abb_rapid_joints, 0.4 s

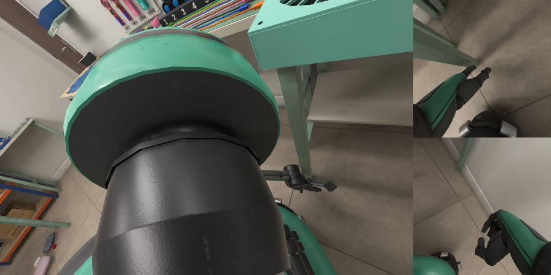R joints -5 18 -14 142 -11 -93 40, 348 -201 451, -33 1 -94, 88 -35 -31, 5, tips 18 32 106, 18 61 108, 7 44 74, -10 40 66, -21 39 60. L joints -1 19 -10 84 9 -48 66, 260 253 163, -33 -44 -83, -50 -67 55, 20, tips 69 -88 86, 32 -144 96, 3 -101 135, -23 -149 92, -49 -123 83. Torso joints 5. Base. Head 80 49. Camera 224 77 980, -28 65 -71, 84 -18 -50
T_ROB_R: MoveAbsJ [-4.6,18.3,-13.9,141.8,-10.9,-92.8,39.7], vmax, fine, tool0;
T_ROB_R: g_MoveTo 5.2;
T_ROB_R: Set_thumb [17.6,32.4,106.1];
T_ROB_R: Set_index [17.9,61.5,107.5];
T_ROB_R: Set_middle [6.5,43.7,73.9];
T_ROB_R: Set_ring [-10.1,40.2,66.1];
T_ROB_R: Set_little [-21.3,38.8,59.6];
T_ROB_L: MoveAbsJ [-0.9,18.6,-9.8,83.8,9.2,-48.3,65.8], vmax, fine, tool0;
T_ROB_L: g_MoveTo 19.5;
T_ROB_L: Set_thumb [68.9,-87.9,86.4];
T_ROB_L: Set_index [31.5,-143.5,96.5];
T_ROB_L: Set_middle [2.8,-101.5,135.0];
T_ROB_L: Set_ring [-22.6,-149.3,91.6];
T_ROB_L: Set_little [-48.8,-123.0,83.3];
Set_torso [5.2];
Set_base [0.0,0.0,0.0];
Set_head [79.6,48.7];

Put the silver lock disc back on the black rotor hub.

T_ROB_R: g_MoveTo 5.4;
T_ROB_R: Set_thumb [17.6,32.5,106.1];
T_ROB_R: Set_index [17.7,61.2,107.4];
T_ROB_R: Set_middle [6.5,43.7,74.0];
T_ROB_R: Set_ring [-10.1,40.2,65.4];
T_ROB_R: Set_little [-21.1,39.5,58.9];
T_ROB_L: MoveAbsJ [-4.1,19.7,-8.7,90.3,9.9,-51.8,66.1], vmax, fine, tool0;
T_ROB_L: g_MoveTo 19.2;
T_ROB_L: Set_thumb [69.2,-87.9,86.1];
T_ROB_L: Set_index [28.9,-142.2,98.1];
T_ROB_L: Set_middle [2.8,-103.6,135.0];
T_ROB_L: Set_ring [-20.5,-149.7,91.5];
T_ROB_L: Set_little [-49.0,-124.2,82.2];
Set_base [-0.1,0.1,0.0];
Set_head [79.5,48.7];
